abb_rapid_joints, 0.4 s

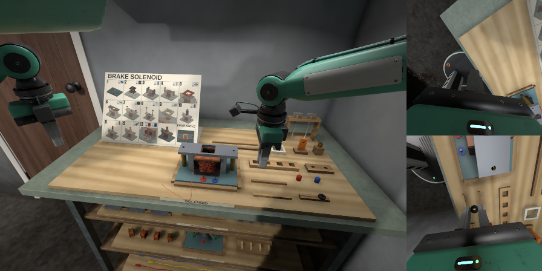R joints 6 66 -47 116 48 -69 -36, 354 -376 118, 0 0 -100, 99 -15 0, 19. L joints 13 39 -46 123 37 -99 95, 378 193 177, 1 0 -100, 64 -77 1, 0. Torso joints 946. Base. Camera -66 -195 448, 86 -2 -50, -3 -100 0
T_ROB_R: MoveAbsJ [6.2,65.9,-47.2,115.9,48.2,-69.2,-35.6], vmax, fine, tool0;
T_ROB_R: g_MoveTo 18.7;
T_ROB_L: MoveAbsJ [13.2,39.2,-46.2,123.0,36.6,-99.4,95.1], vmax, fine, tool0;
T_ROB_L: g_MoveTo 0.0;
Set_torso [945.7];
Set_base [0.0,0.0,0.0];

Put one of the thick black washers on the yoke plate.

T_ROB_R: MoveAbsJ [14.8,52.4,-49.8,117.0,44.0,-83.8,-30.0], vmax, fine, tool0;
T_ROB_R: g_MoveTo 0.0;
